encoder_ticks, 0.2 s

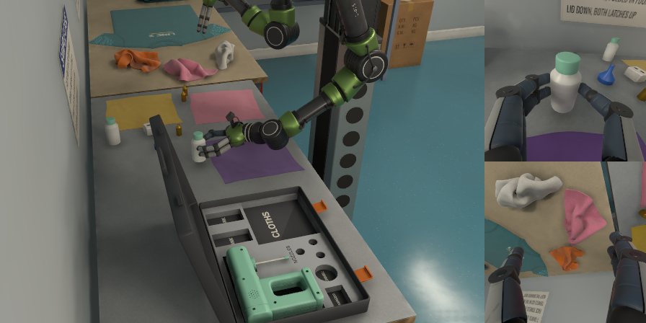R joints 48 -12 133 -38 -81 -120, 277 -549 243, 18 -29 -94, 36 91 -21, 126, tips 0 -75 146, 12 74 147, -12 74 147. L joints 4 -32 92 105 -46 -24, 407 156 72, 97 0 -24, -1 -100 -2, 37, tips 0 26 145, 12 -28 147, -12 -28 147. Torso joints 726. Base. Camera 563 1454 884, -18 -81 -56, -98 22 0
2590,1910,3567,1615,1122,681,126,0,-75,146,12,74,147,-12,74,147,2092,1685,3092,3241,1526,1780,37,0,26,145,12,-28,147,-12,-28,147,726,0,0,2048

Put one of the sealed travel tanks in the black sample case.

2590,1910,3567,1615,1121,681,126,0,-75,146,12,74,147,-12,74,147,2075,1695,3122,3172,1532,1800,23,0,6,138,12,-9,142,-12,-10,142,726,0,0,2048
